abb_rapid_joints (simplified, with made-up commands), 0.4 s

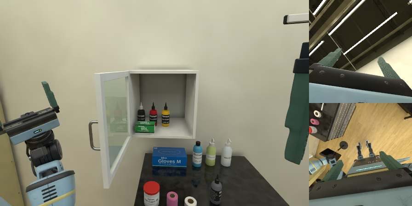R joints 151 6 -74 79 -47 113 -91, 299 19 525, 0 0 -100, 0 -100 0, 110. L joints 38 26 70 115 -5 49 -20, 126 578 528, -19 -22 96, 97 9 22, 110. Torso joints 477. Camera 127 70 590, 65 73 -22, 75 -66 0
T_ROB_R: MoveAbsJ [150.5,5.6,-73.9,79.0,-47.3,113.0,-91.0], v10, fine, tool0;
T_ROB_R: g_MoveTo 110.0;
T_ROB_L: MoveAbsJ [37.9,26.3,69.5,115.1,-5.3,49.2,-19.6], v10, fine, tool0;
T_ROB_L: g_MoveTo 110.0;
Set_torso [476.6];

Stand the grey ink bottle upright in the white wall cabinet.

T_ROB_L: MoveAbsJ [35.5,23.0,70.9,114.9,-3.5,42.1,-16.5], v150, fine, tool0;
